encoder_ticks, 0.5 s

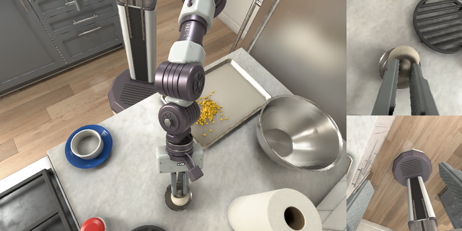R joints 131 5 -103 88 -83 41 170, 477 -11 1265, 0 0 -100, 0 -100 0, 104. L joints 91 23 -121 37 -39 0 -49, 818 364 1017, 61 18 -77, 27 -96 -1, 17. Torso joints 819. Camera 875 312 1557, -46 0 -89, -16 98 8
3543,2110,874,3048,1099,2517,3981,104,3081,2305,667,2470,1606,2043,1490,17,819

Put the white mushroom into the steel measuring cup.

3543,2110,872,3045,1099,2518,3978,104,3039,2282,662,2407,1638,2064,1481,16,819
